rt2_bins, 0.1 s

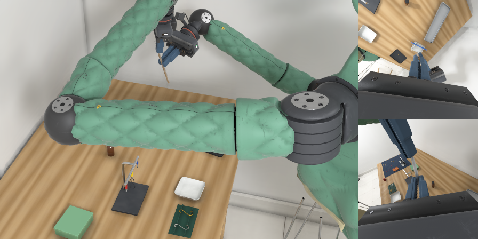R 754 118 1128, -18 93 -33, 98 20 1, 7. L 744 143 1194, 19 -8 -98, 88 -42 21, 3. Camera -389 1003 2053, 60 -50 -63, -63 -78 3

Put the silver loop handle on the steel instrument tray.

0 128 128 128 128 128 128 255 127 128 128 132 115 91 245
